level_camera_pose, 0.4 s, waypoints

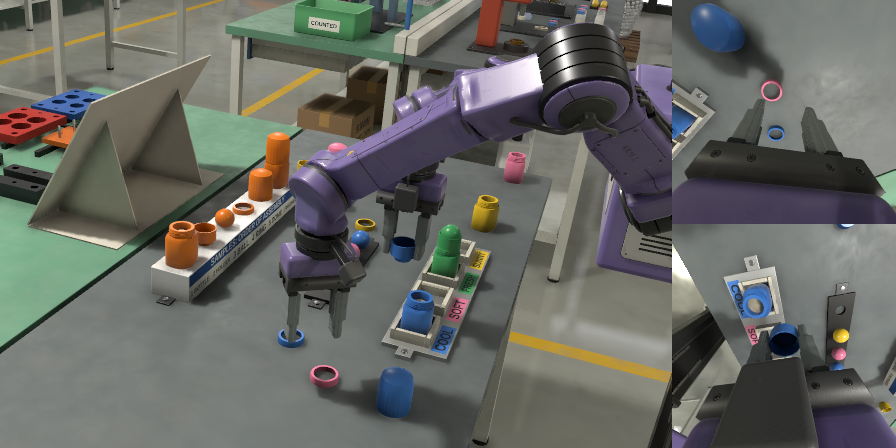R 155 550 1110, 0 100 0, -95 0 33, 39. L 21 594 929, 0 100 0, -96 0 -29, 53. Base. Camera 682, 4 42 90, 100 -9 0
R539637527500600500405500533039 L505648482500600500404500471053 B500500500

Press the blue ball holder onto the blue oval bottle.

R539637527500600500406500533027 L506648482500600500404500471053 B477499551
